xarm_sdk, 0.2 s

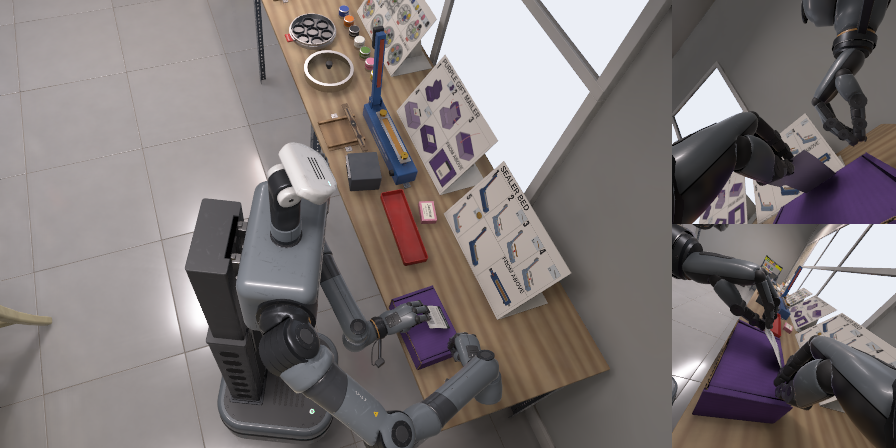R 536 -35 918, -9 23 -97, -9 97 24, 0, tips 16 42 123, 24 53 125, 6 52 124, -13 51 121. L 444 40 948, 71 40 -58, -51 -27 -82, 0, tips 17 -41 124, 24 -54 124, 6 -54 125, -13 -50 121. Base. Camera 145 -560 2458, 1 51 -86, 99 9 6
right.set_servo_cartesian([536.0, -34.6, 917.5, 166.1, -4.0, -173.7])
right.set_gripper_position(0)
right.move_thumb(16.1, 42.4, 123.0)
right.move_index(24.0, 52.8, 124.9)
right.move_middle(5.6, 52.4, 124.1)
right.move_ring(-12.9, 51.2, 120.9)
left.set_servo_cartesian([443.7, 40.0, 947.8, -125.3, 0.4, -61.1])
left.set_gripper_position(0)
left.move_thumb(16.9, -40.7, 123.9)
left.move_index(24.1, -53.5, 124.5)
left.move_middle(5.6, -54.1, 124.8)
left.move_ring(-12.8, -49.7, 120.5)
base.move(0.0, 0.0, 0.0)

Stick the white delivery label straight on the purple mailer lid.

right.set_servo_cartesian([536.1, -34.9, 917.4, 166.0, -4.0, -173.7])
right.move_thumb(17.0, 45.0, 122.3)
right.move_index(24.0, 49.8, 123.9)
right.move_middle(5.6, 52.3, 123.2)
right.move_ring(-13.4, 51.3, 121.0)
left.set_servo_cartesian([435.7, 36.2, 935.2, -125.3, 0.5, -61.1])
left.move_thumb(18.1, -48.3, 121.5)
left.move_index(24.2, -49.6, 123.4)
left.move_middle(5.6, -51.4, 123.6)
left.move_ring(-12.7, -49.5, 120.4)
